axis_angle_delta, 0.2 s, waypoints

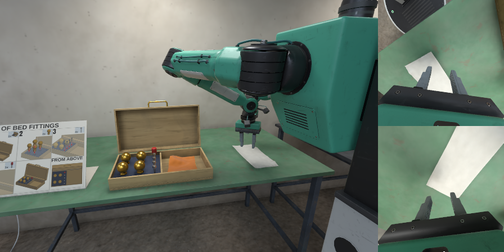R 594 -59 116, 6 -1 -100, -59 80 -5, 45. L 398 67 117, 2 -7 -100, 69 73 -4, 45. Base. Camera -374 549 494, 93 -22 -30, -24 -97 -2

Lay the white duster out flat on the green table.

right position: -0.6 -1.6 0.3; rotation: 0.17 0.01 0.99 8.1
left position: 0.7 0.5 0.3; rotation: 0.10 -0.15 -0.98 8.2
base: 0.0 0.0 0.0
